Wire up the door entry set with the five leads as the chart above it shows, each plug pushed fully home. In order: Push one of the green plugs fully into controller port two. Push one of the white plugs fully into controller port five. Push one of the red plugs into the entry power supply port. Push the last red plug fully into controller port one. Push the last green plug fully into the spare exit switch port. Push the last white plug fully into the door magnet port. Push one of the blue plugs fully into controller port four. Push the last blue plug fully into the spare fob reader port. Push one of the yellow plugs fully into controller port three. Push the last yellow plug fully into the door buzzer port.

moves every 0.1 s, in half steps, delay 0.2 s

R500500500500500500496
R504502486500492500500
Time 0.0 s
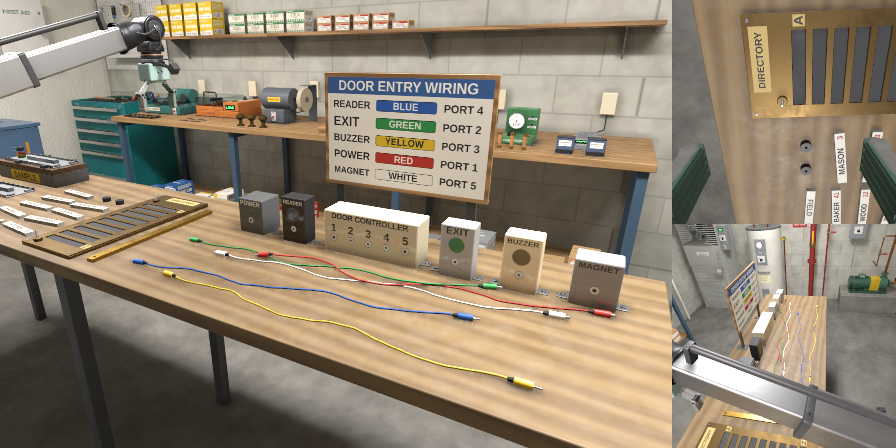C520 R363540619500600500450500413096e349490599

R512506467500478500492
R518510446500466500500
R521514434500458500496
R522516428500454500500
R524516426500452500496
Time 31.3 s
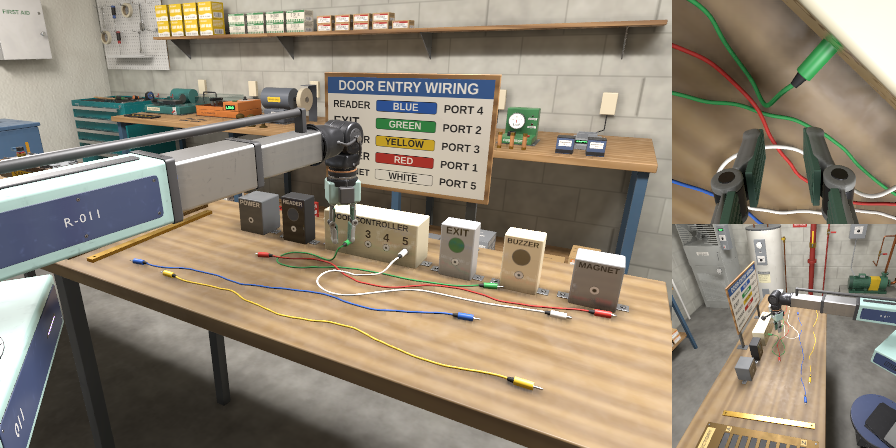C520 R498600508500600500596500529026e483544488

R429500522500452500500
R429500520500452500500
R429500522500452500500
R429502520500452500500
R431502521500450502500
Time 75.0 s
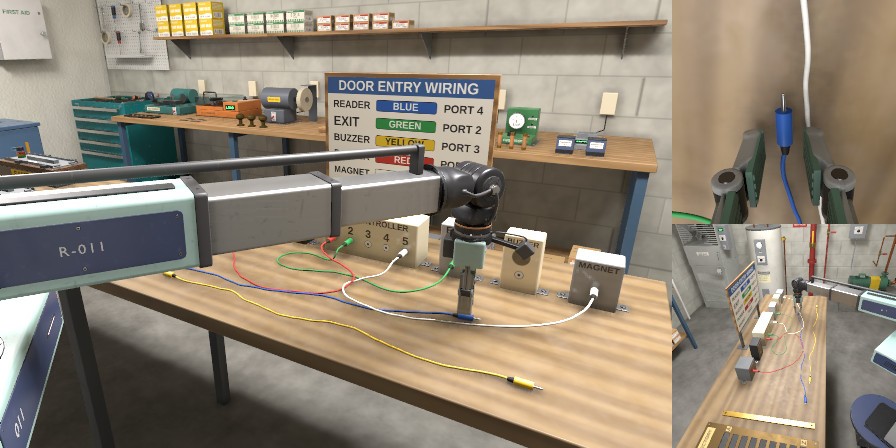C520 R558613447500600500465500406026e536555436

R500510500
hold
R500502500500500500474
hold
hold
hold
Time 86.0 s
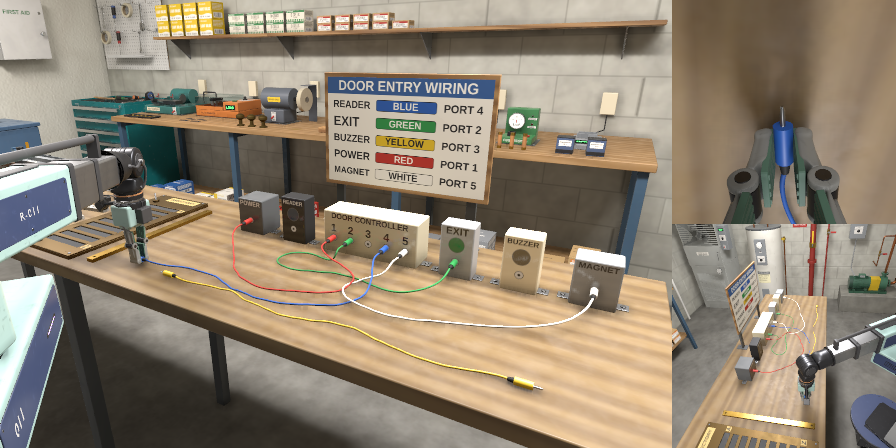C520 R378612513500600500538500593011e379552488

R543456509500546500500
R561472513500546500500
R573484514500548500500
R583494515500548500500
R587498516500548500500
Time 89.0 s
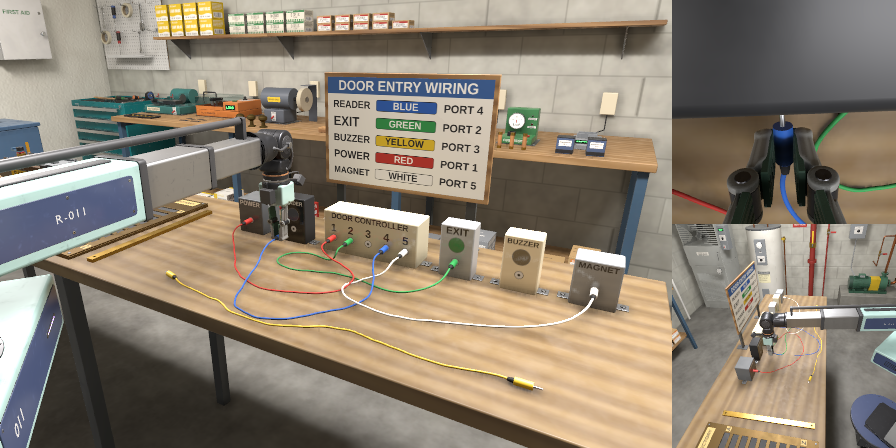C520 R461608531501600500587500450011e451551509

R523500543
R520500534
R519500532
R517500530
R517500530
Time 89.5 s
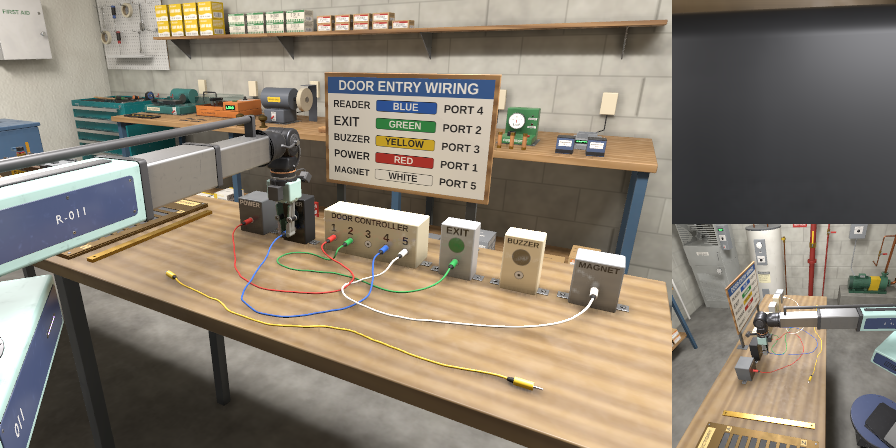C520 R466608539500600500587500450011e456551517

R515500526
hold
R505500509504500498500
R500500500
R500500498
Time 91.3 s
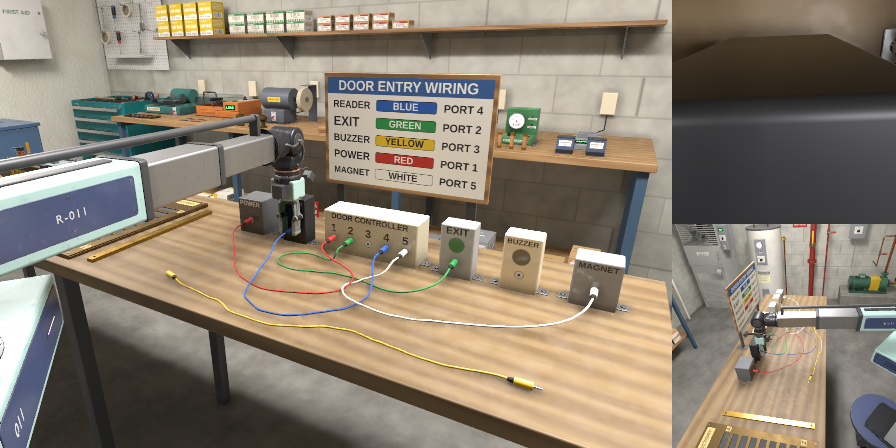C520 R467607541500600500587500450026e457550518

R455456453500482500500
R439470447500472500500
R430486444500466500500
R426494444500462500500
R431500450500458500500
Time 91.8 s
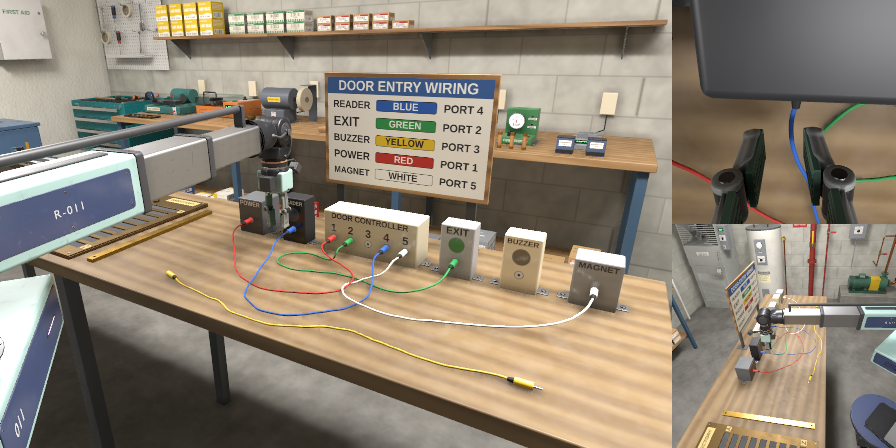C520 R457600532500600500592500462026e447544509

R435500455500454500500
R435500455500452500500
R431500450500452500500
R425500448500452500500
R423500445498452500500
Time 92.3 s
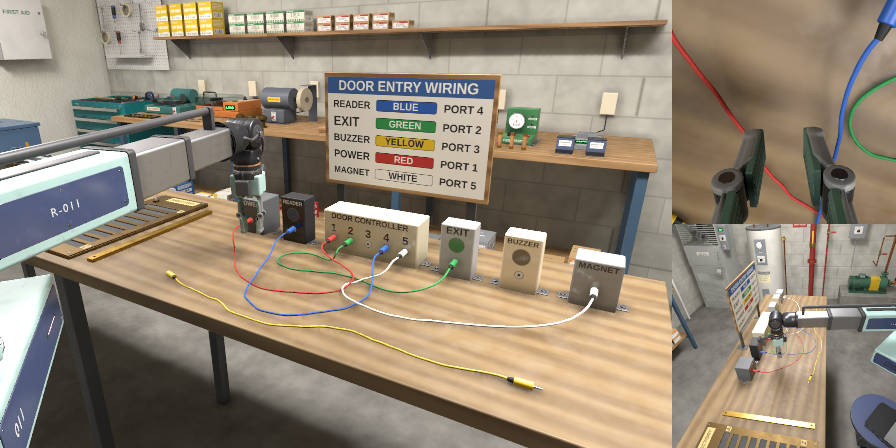C520 R441600520500600501600500497026e434544497

R421500445498452502500
R423502445500450502500
R423502445500450502500
R425502448500450500500
R429504450500452500500
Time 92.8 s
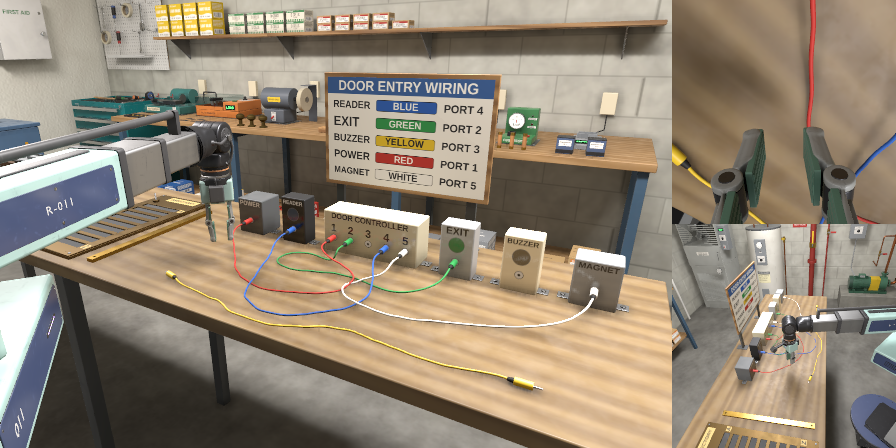C520 R426600510500600500596500529026e420544486

R429506450500452500500
R427510448500454500500
R427512448500456500500
R431514452500460500500
R448512462500468502500
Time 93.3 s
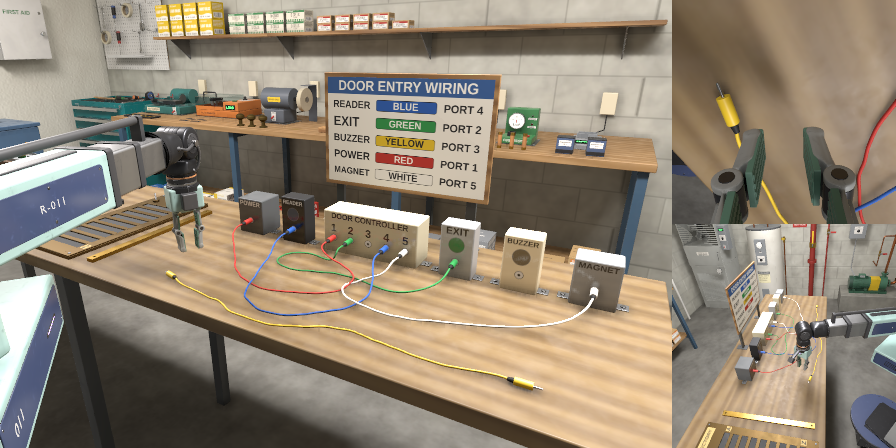C520 R411602499500600500580499560026e406545474

R468508478
hold
hold
hold
hold
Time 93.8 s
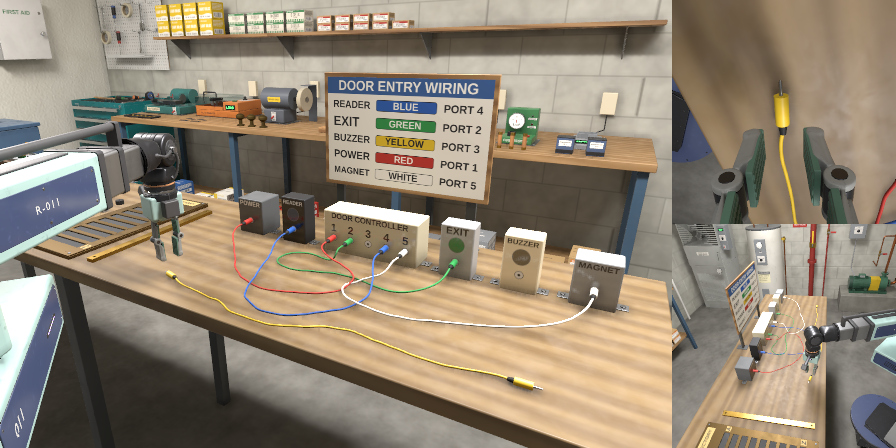C520 R404603494500600500571500571026e401547469

R500520500
R498538500
R498556500500498500500
R498558500
R498552500
R498540500
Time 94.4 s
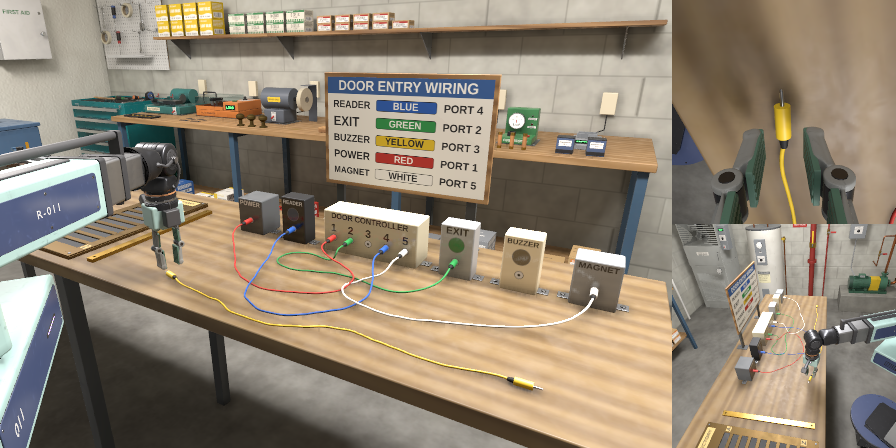C520 R404611494499600500570500571026e400553469

R500524500
R500512500
hold
R500502500500500500474
hold
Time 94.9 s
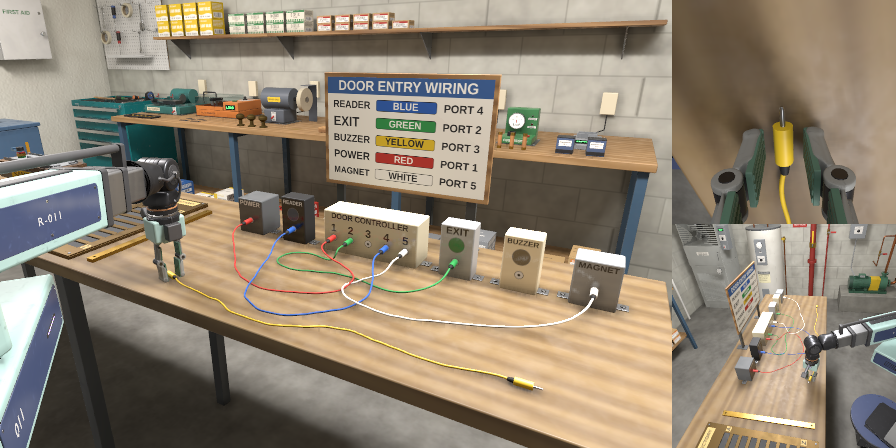C520 R404616494500600500570500571026e400557469

hold
hold
hold
R500500500
R500496500
R500470500500504500500
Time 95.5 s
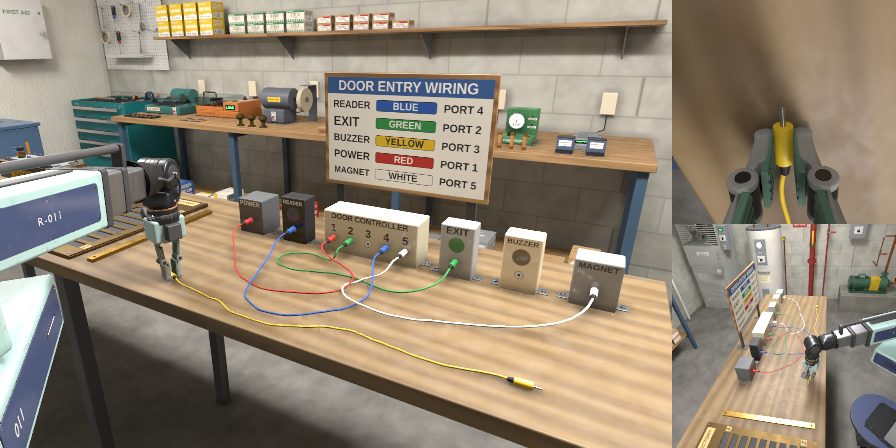C520 R404616494500600500570500571011e400557469

R504442500500510500500
R522420500500524500500
R548420503500536500500
R584440505500544500500
R612464508498548500500
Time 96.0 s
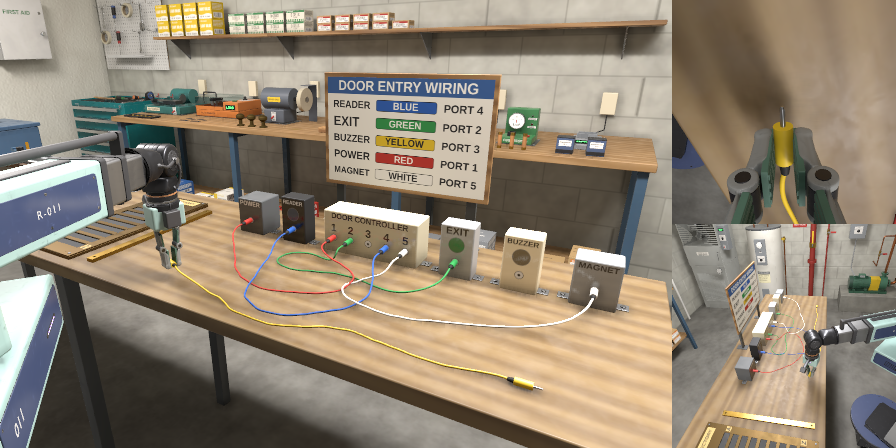C520 R408604494500600501579500561011e403548469

R632486508498548500500
R642496509500548498500
R644500510500546498500
R644500510500546498500
R644500510500546498500
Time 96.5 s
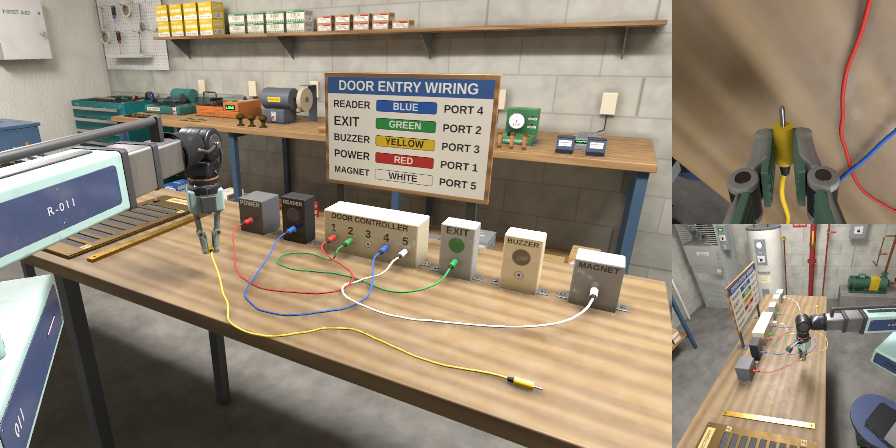C520 R433601496499600500594500533011e425544472

R644500510500548498500
R644500508500548498500
R644500510500548500500
R644500510500546500500
R646500510500546500500
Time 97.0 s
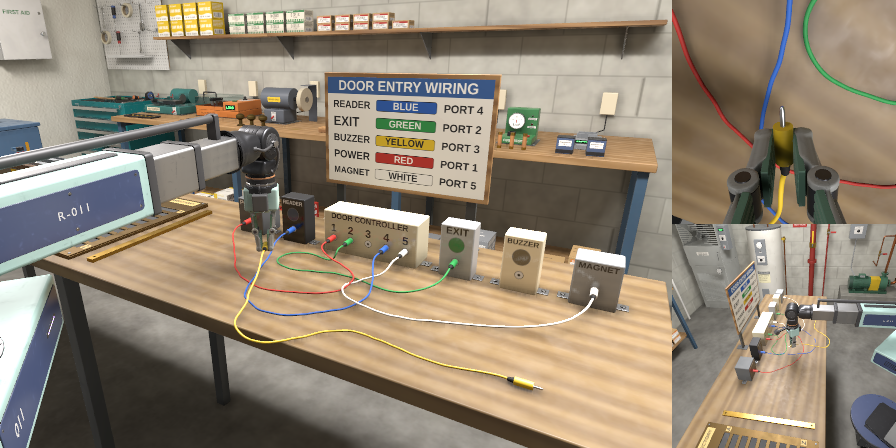C520 R463601498500600500600500499011e451544476

R644500510498546498500
R644502510498546498500
R635510513500546498500
R625522516500544500500
R601536519500534500500
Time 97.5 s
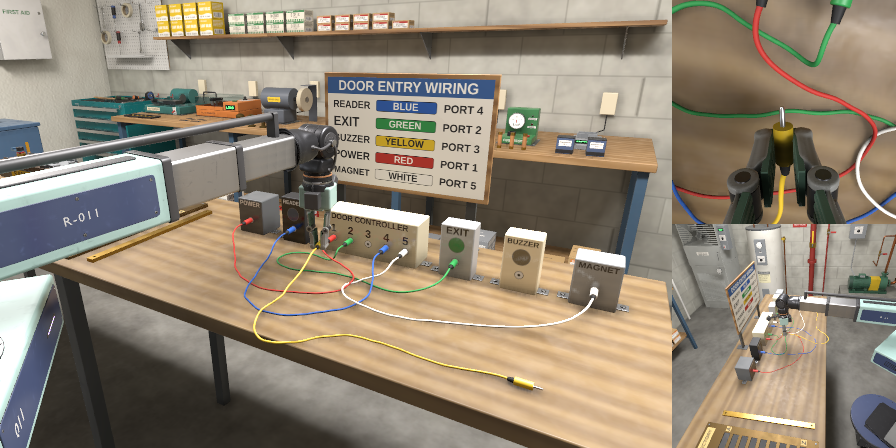C520 R494601500500600500594500466011e478545481

R574542520500524500500
R545532513
R519516506
hold
hold
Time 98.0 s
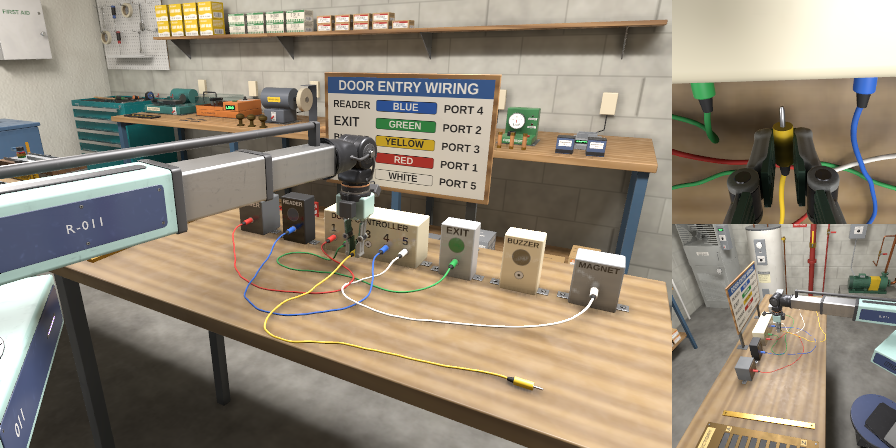C520 R509608504499600500587500450011e493550485

R510502519
R518502536
R525502545
R523500543
R520498534
R519498532
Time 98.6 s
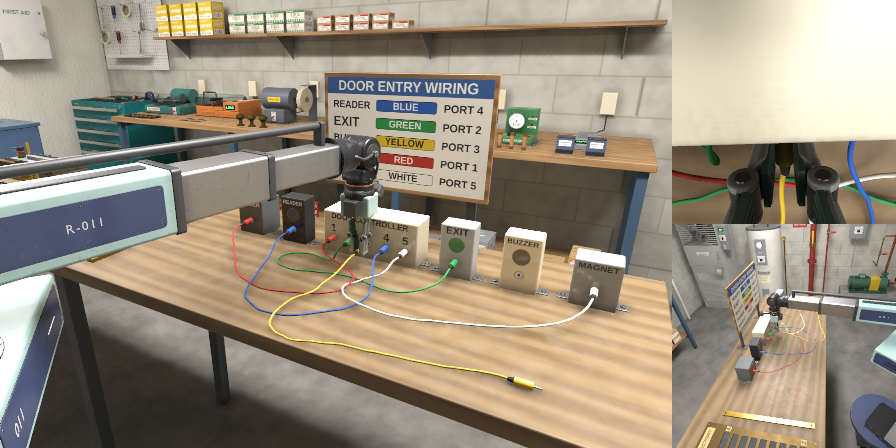C520 R512608509500600500587500450011e496551491

R517500530
R517500530
R515500526
R512502519
R505502507
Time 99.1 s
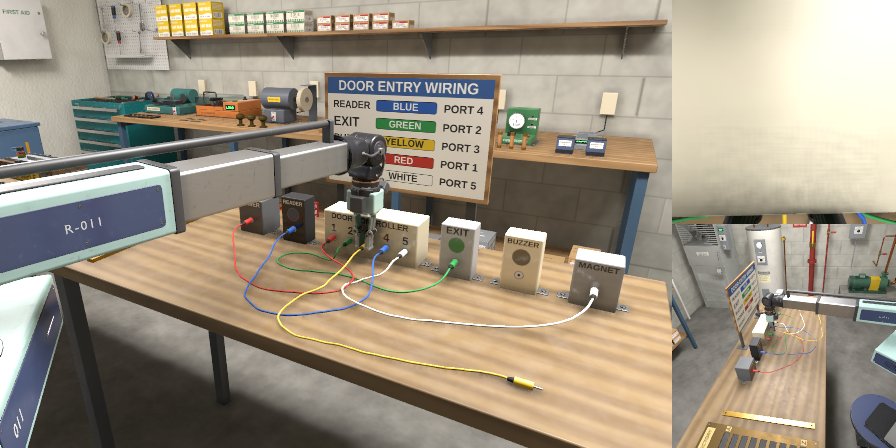C520 R514608514499600499587500450011e499551496

R500502498
R498502498
R498500498
R498500498
hold
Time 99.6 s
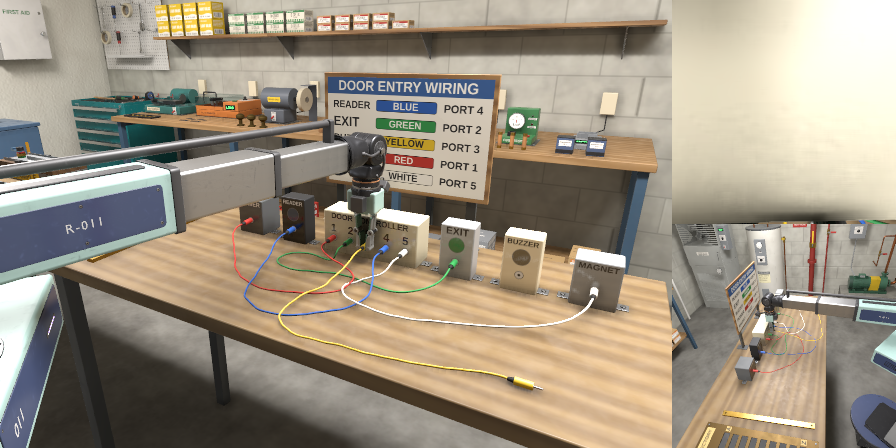C520 R514608514500600500587500450011e499551495

hold
R498500498500500500515
hold
hold
hold
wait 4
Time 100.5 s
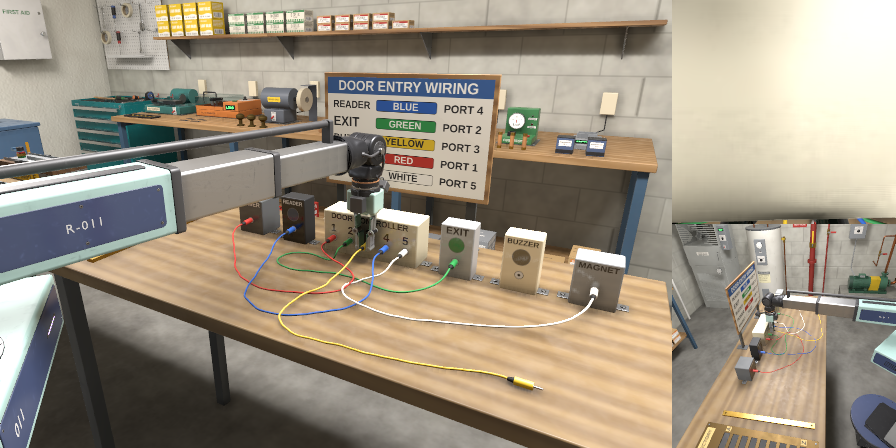C520 R514608514500600500587500450027e498551494

R497488492
R490466477
R495452451500508500500
R510454423500520500500
R529472405500530500500
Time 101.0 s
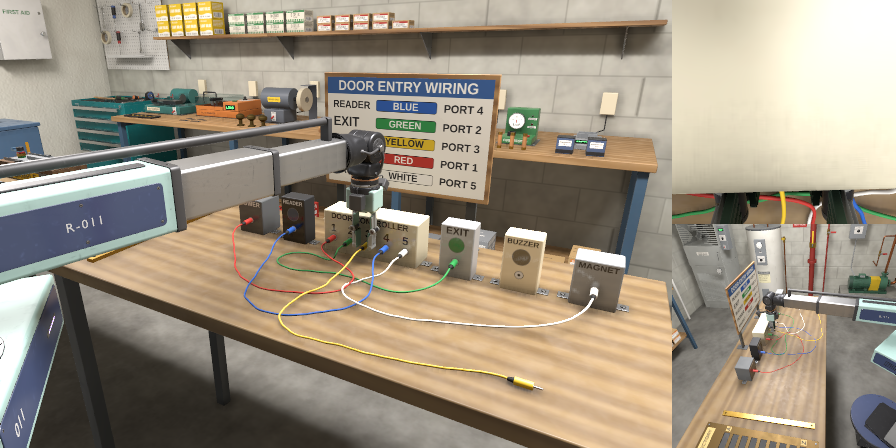C520 R513603509500600500586500448026e497547491

R541486400500534500500
R547496401500538500500
R551498401498542500500
R554500395498546500500
R556500389498548500500
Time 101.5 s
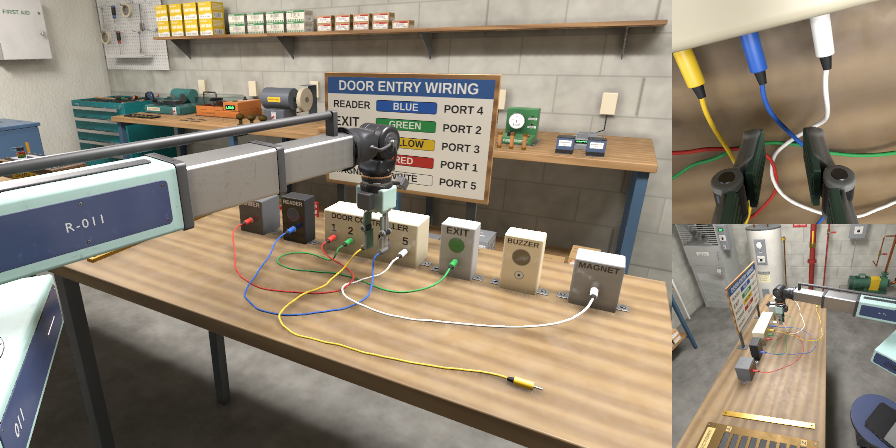C520 R521600490500600501571500430026e503544472

R559500384500550500500
R561500382500550500500
R561500382500548500500
R561500382500548500500
R561502380498548500500
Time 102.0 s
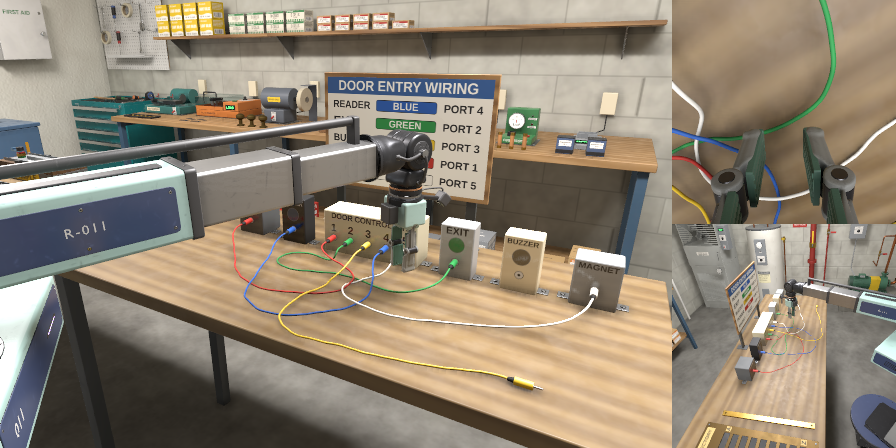C520 R535600464500600500539501408026e514544451

R561502380498548500500
R561500380498550500500
R561500382500550500500
R561500382500548500500
R561500382500548498500
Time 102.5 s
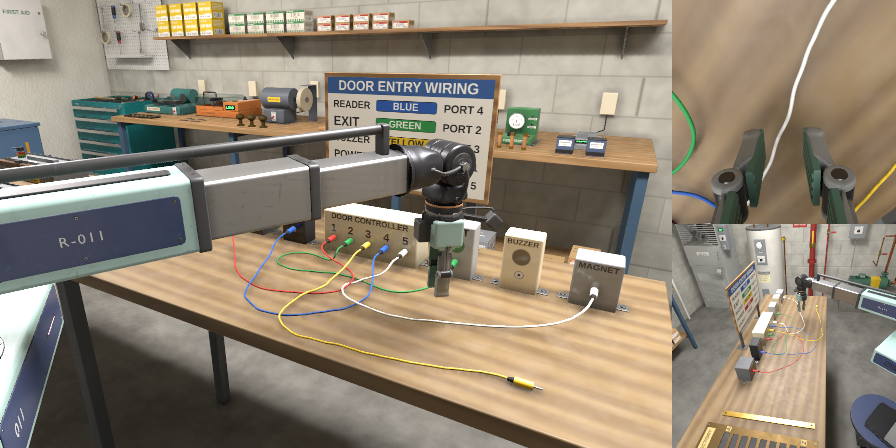C520 R547600441500600500507500400026e525544429

R561502384498548498500
R559502388498548500500
R556506389498548500500
R556510391500546500500
R551514399500542500500
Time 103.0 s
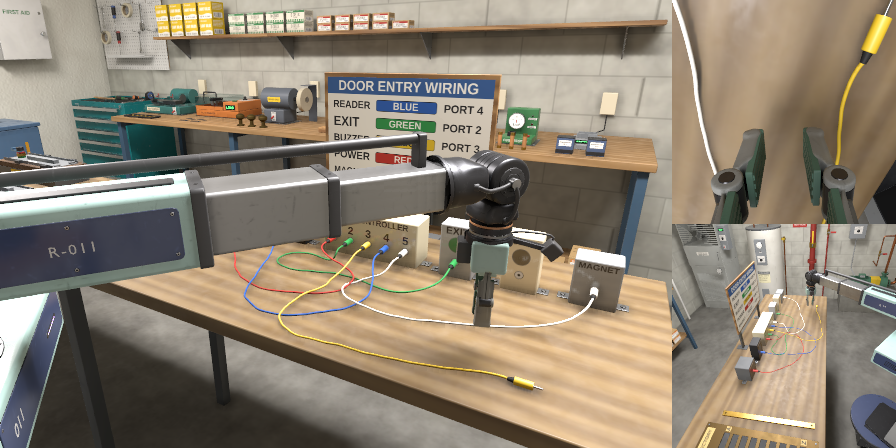C520 R560601414500600500469500405026e536544409

R546516412500536500500
R533514435498526500500
hold
R508504485
hold
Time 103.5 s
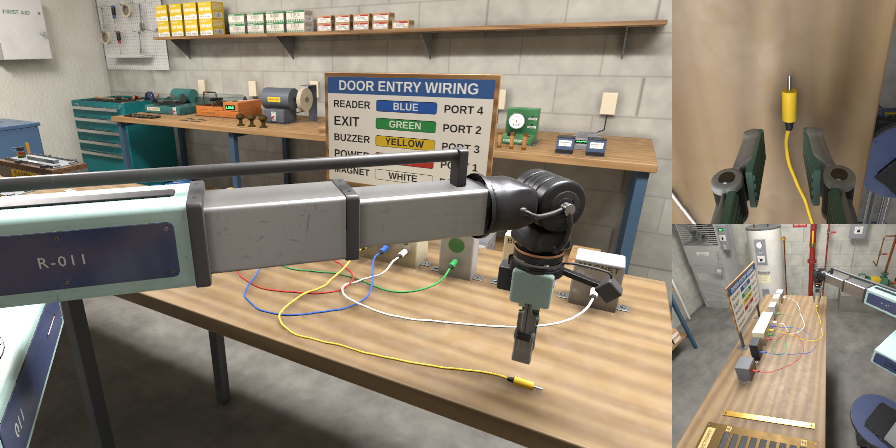C520 R568603400500600500450500413026e544547394

hold
R500500500
R500502502
R498518502
R498538502500502500500
R496554500
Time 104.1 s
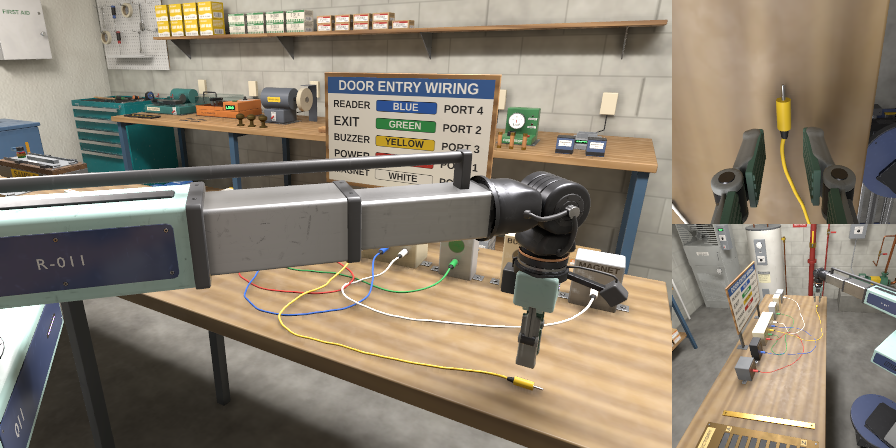C520 R568604399500600500450500413026e544547394

R498558500
R498552500
R498542500
R500524500
hold
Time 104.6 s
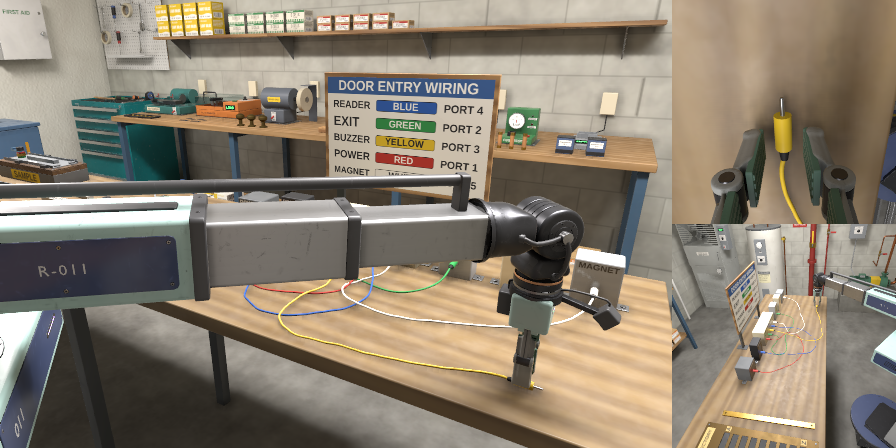C520 R568615399500600500449500414026e544557394

hold
R500500500500500500474
hold
hold
hold
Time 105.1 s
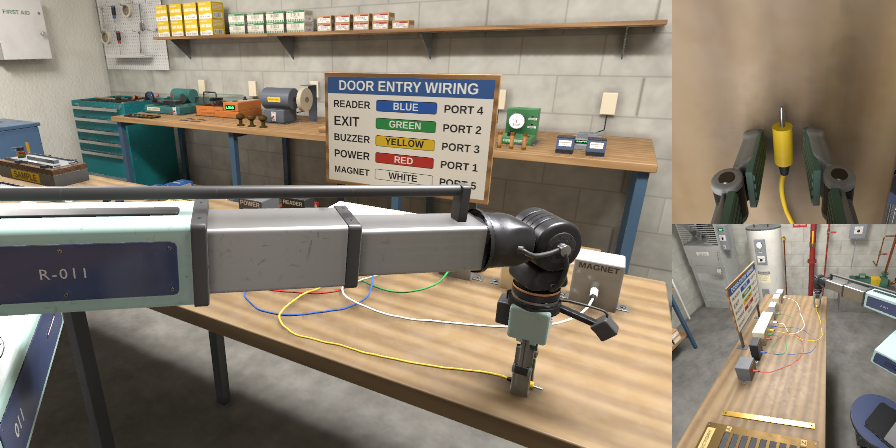C520 R568616399500600500449500414024e544558394

hold
hold
R500496500
R500478500500498500500
R500456500500492500500
R502440504500480500500
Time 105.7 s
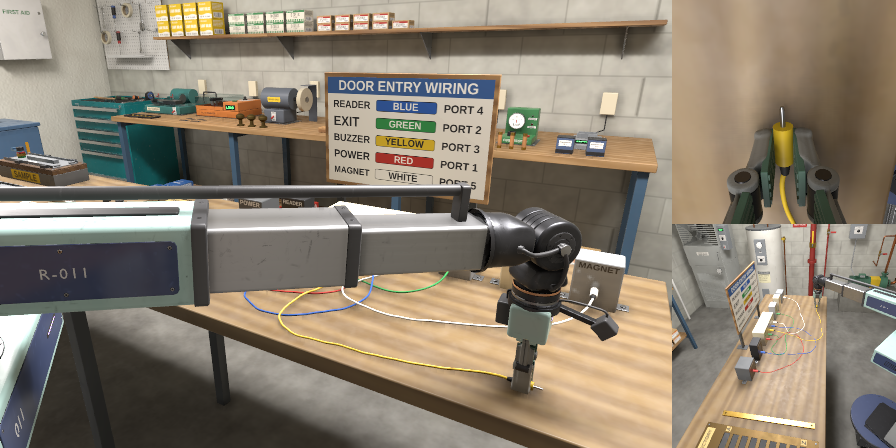C520 R568616399500600500449500414011e544557394

R503436510500466500500
R506444521500458500500
R507456531500454500500
R510468541500454500500
R512478552500452500500
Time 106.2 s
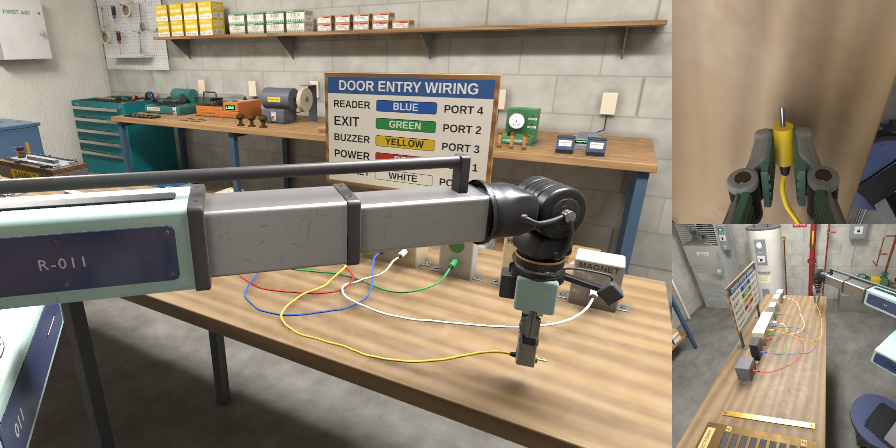C520 R568604402500600500470500405011e544547396

R516488560500452500500
R519494566502452500500
R518498570502454500500
R520500573500454500500
R520500573500454500500
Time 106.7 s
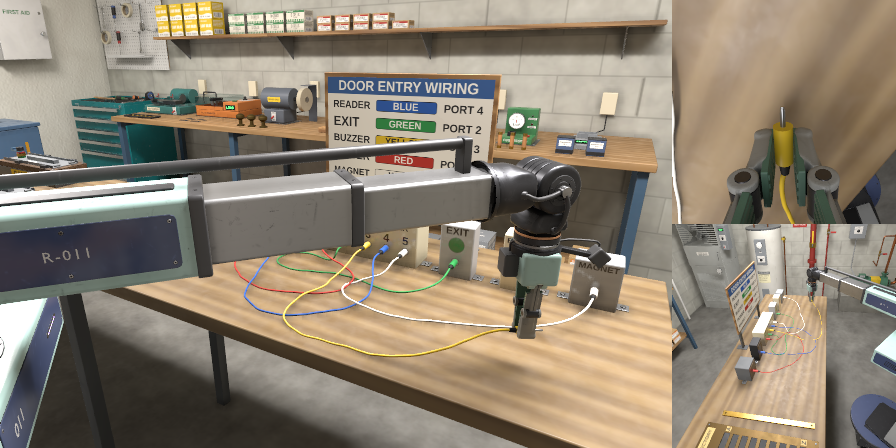C520 R572601415500600500505500400011e548544407

R520500575500452500500
R518500572500452500500
R518500574502452500500
R518500572500454500500
R518500572500454500500
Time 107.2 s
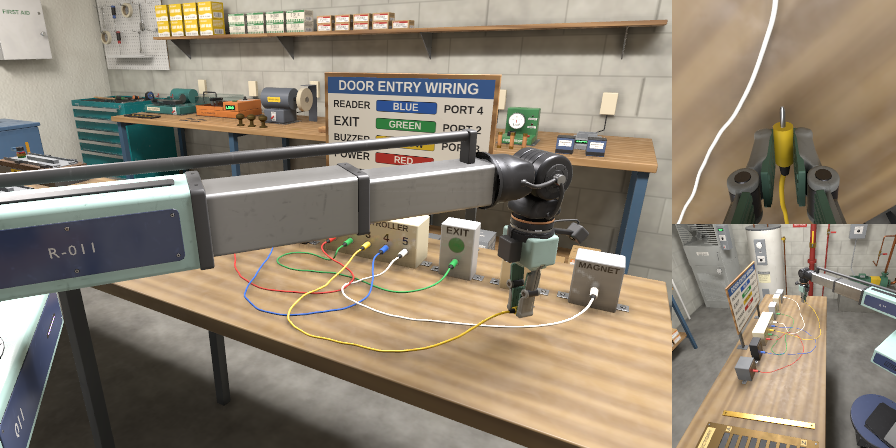C520 R576601430500600500538500408011e552544421

R518500572500454500500
R518502570500454500500
R519504568502454500500
R517510564502454500500
R519516562500454500500
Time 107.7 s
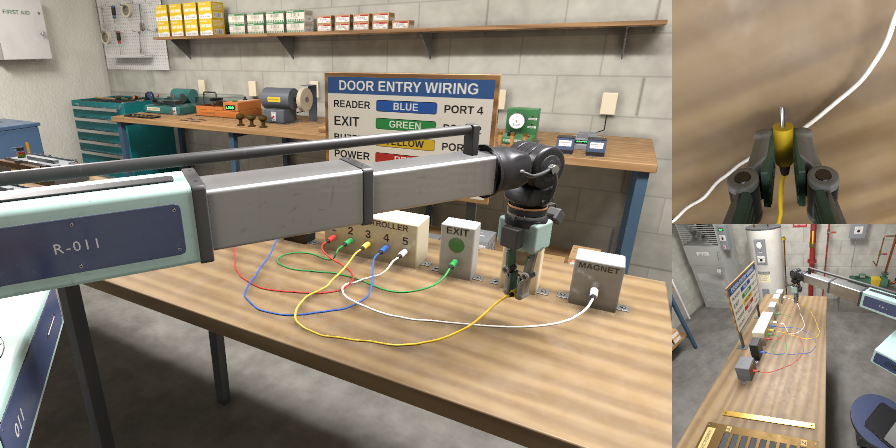C520 R580601445500600500567500426011e557545435

R519524564500456500500
R520532560500464500500
R517536550500476500500
R510526533
R504514517500494498500
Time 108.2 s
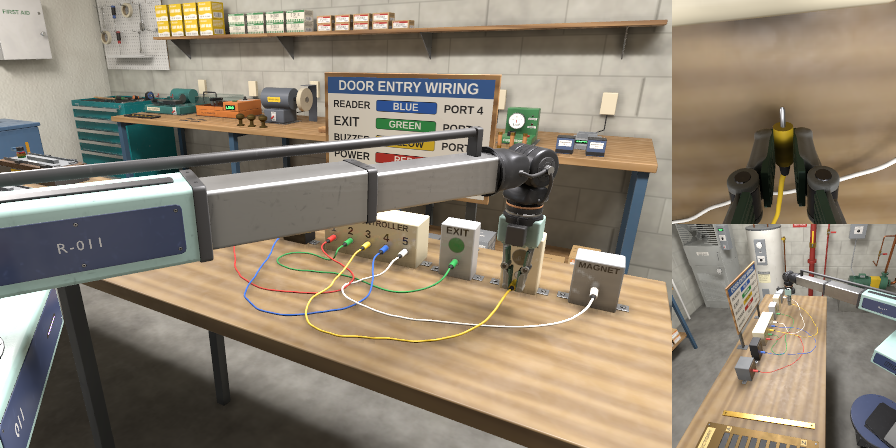C520 R584606458500600500585500448011e561549447

hold
hold
hold
R512500517
R520500534
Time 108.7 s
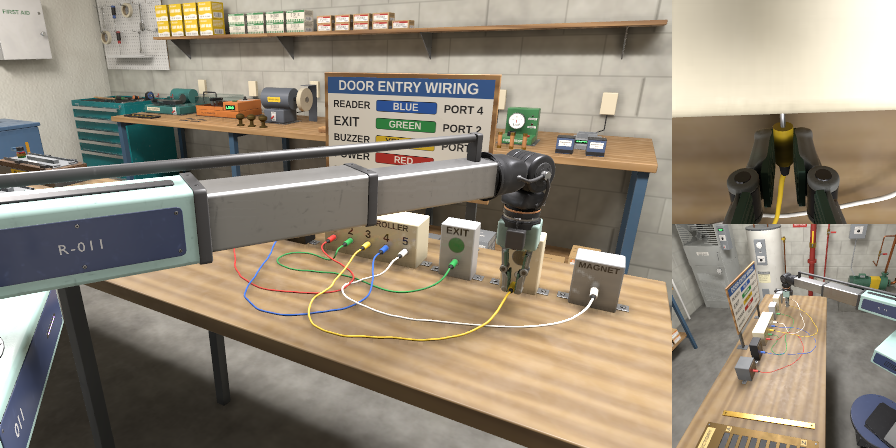C520 R584608460500600500587500450011e562551449

R527500545
R525500543
R520500536
R519500532
R517500530
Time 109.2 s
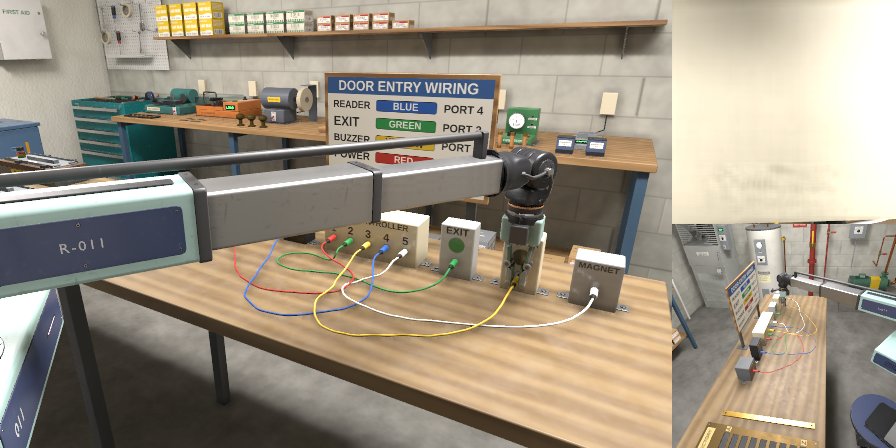C520 R589608468500600500587500450011e566551456

R517500530
R516500524
R510500515
R505500507
R500500498
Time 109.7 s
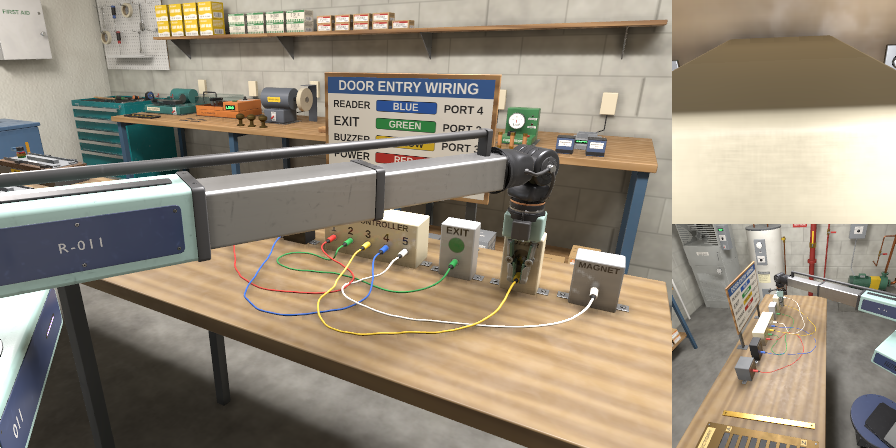C520 R590608470499600499587500450011e569551459

R498500496
hold
hold
R498500498500500502515
hold
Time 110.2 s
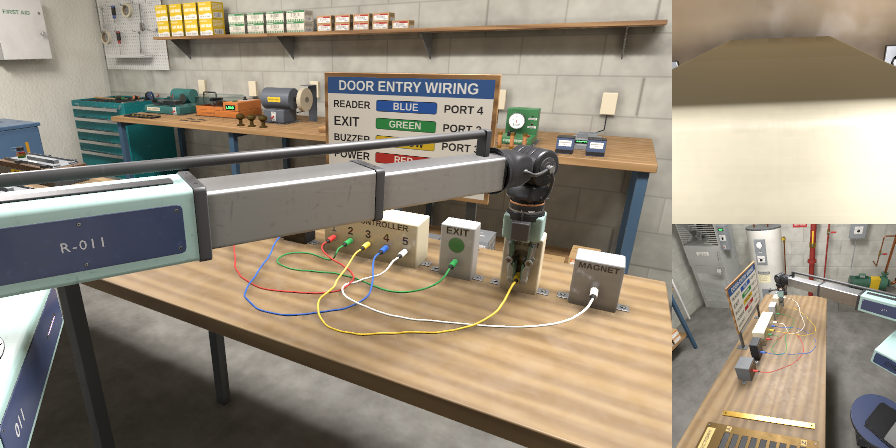C520 R590608470501600500587499450011e568551458

hold
hold
hold
hold
R495488493500500500504
R488466481
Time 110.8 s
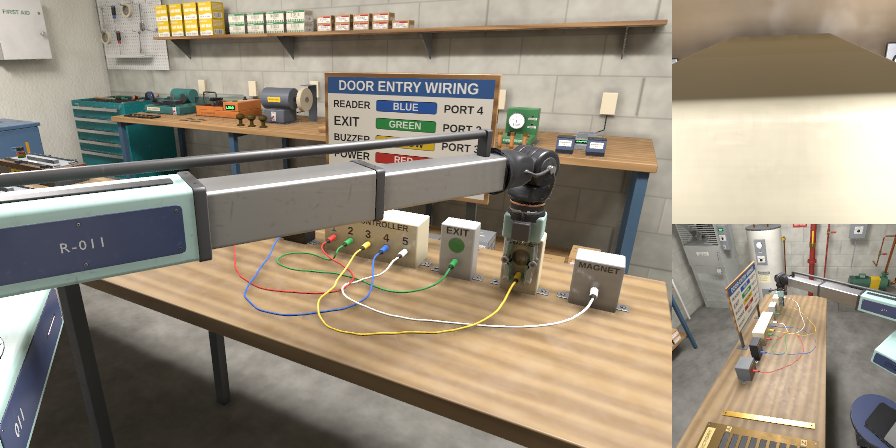C520 R590608470500600500587500450026e568551458

R470442465500494500506
R449422450500484500500
R430416442500474500506
R416414437500466500500
R410418436500460500507
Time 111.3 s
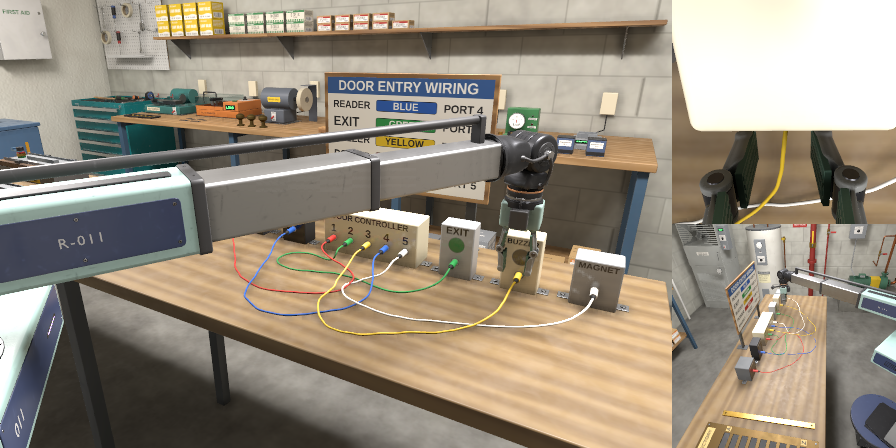C520 R581595461500600500591500459043e561540451

R408420436500458500500
R408422438500458500506
R408420438500460500500
R416428443500462500503
R429438452500468500500
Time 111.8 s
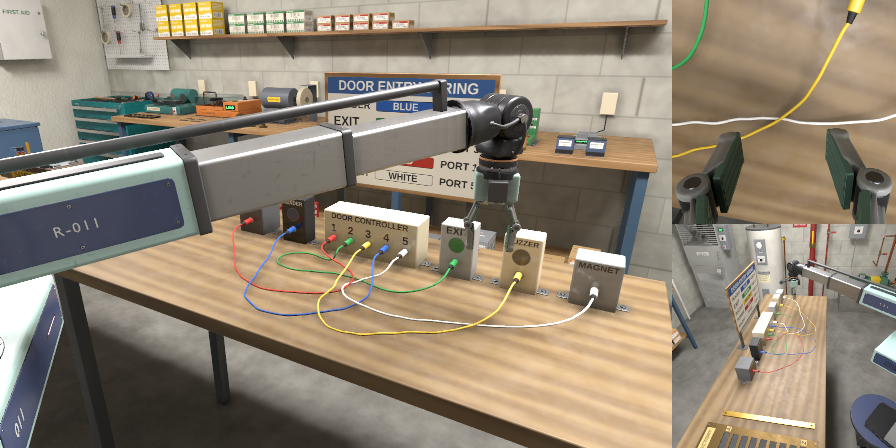C520 R564579449500600500599500485056e541525438

R449458466500478502500
hold
R491492493
hold
hold
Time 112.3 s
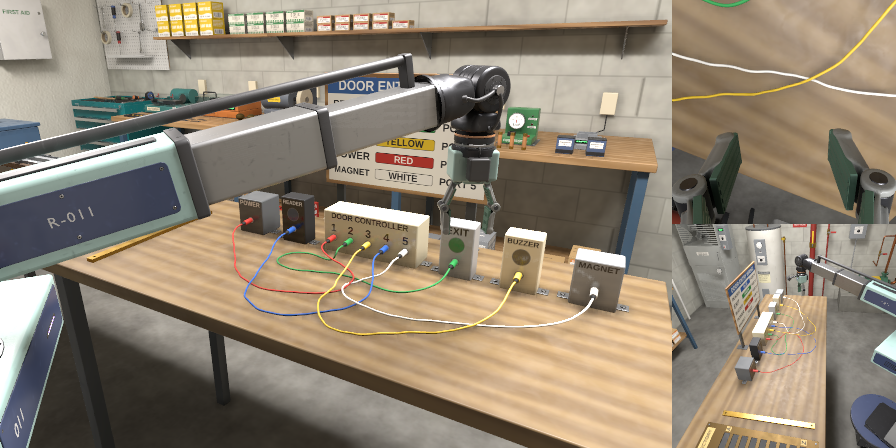C520 R554571442500600500600500500060e532518431

hold
hold
hold
hold
hold
